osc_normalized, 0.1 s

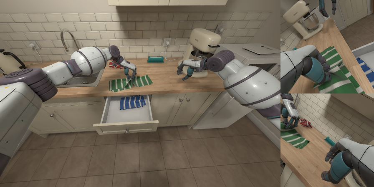R 753 -366 1052, 25 7 -97, 93 26 26, 36, tips 21 29 154, 30 86 155, 5 86 155. L 873 15 966, 1 0 -100, -19 98 0, 0, tips 21 -44 154, 31 -64 155, 6 -64 155. Base. Head -5 45. Camera 196 -7 1447, 70 -6 -71, -9 -100 0

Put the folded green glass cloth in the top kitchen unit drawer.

[0.000, 0.000, 0.000, 0.000, 0.000, 0.000, 0.39, 0.000, 0.000, 0.000, 0.000, 0.000, 0.000, 0.000, 0.000, 0.000, 0.001, -0.003, 0.033, 0.000, 0.000, 0.000, 1.00, 0.000, 0.000, 0.000, 0.000, 0.000, 0.000, 0.000, 0.000, 0.000, 0.000, 0.000, 0.000, 0.000, 0.000]
